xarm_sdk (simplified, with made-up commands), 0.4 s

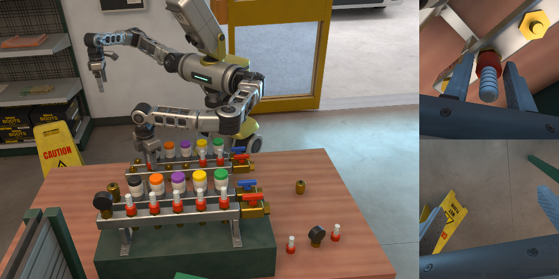R 321 -440 1098, 0 0 -100, 65 76 0, 110. L 498 92 987, 0 0 -100, 14 99 0, 36. Base. Camera 1109 989 1759, -61 -58 -54, -67 74 -5
right.set_servo_cartesian([320.7, -440.0, 1098.4, 179.9, -0.1, 139.8])
right.set_gripper_position(850)
left.set_servo_cartesian([498.5, 92.1, 986.7, 179.9, 0.2, 171.7])
left.set_gripper_position(281)
base.move(0.0, 0.0, 0.0)

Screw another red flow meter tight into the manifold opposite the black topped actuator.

right.set_servo_cartesian([320.7, -439.9, 1098.4, 179.9, -0.1, 139.8])
left.set_servo_cartesian([498.5, 92.1, 986.7, 179.9, 0.2, 221.3])
